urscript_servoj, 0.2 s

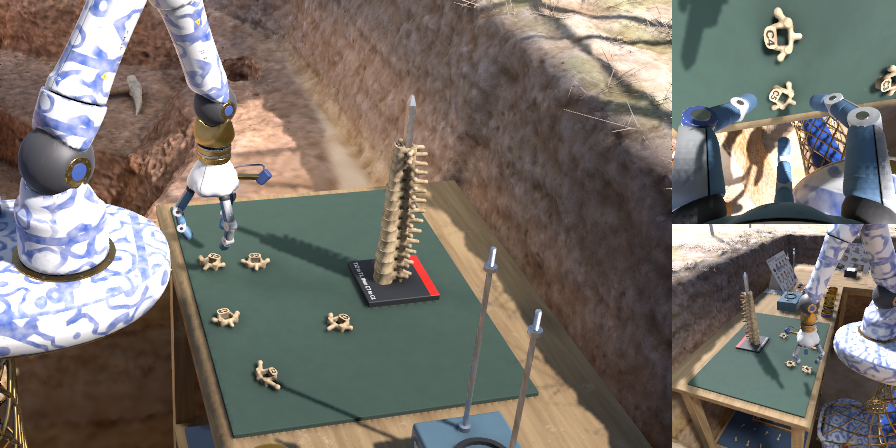R joints -35 25 -4 136 2 22 160, 323 159 82, -3 -3 -100, -63 -77 4, 67, tips 0 -43 147, 36 21 147, -36 21 146. Torso joints 575. Base. Camera 47 -1475 1110, 25 82 -52, 96 -26 6
servoj([-0.6136, 0.4333, -0.0627, 2.3660, 0.0301, 0.3827, 2.7851])
rq_move(134)
set_thumb([0.000, -0.043, 0.147])
set_index([0.036, 0.021, 0.147])
set_middle([-0.036, 0.021, 0.146])
set_torso([0.575])
set_base([0.000, 0.000, 0.0000])

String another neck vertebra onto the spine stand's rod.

servoj([-0.6321, 0.4761, -0.0796, 2.3710, 0.0764, 0.3355, 2.7486])
set_index([0.036, 0.020, 0.147])
set_middle([-0.036, 0.021, 0.147])
